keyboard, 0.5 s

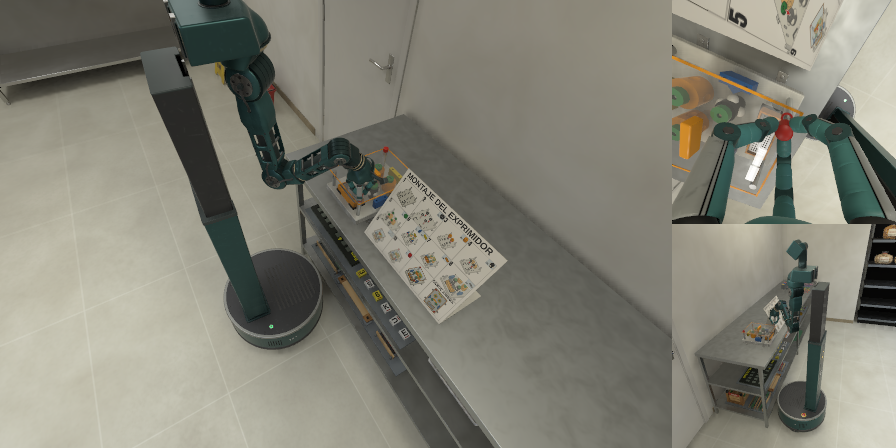R 117 857 810, 9 99 5, -91 10 -39, 16, tips 0 -16 152, 14 8 152, -14 8 152. Base. Camera 1005, 3 79 61, 100 -3 0

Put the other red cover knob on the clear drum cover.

> f3 s3 l1 x15
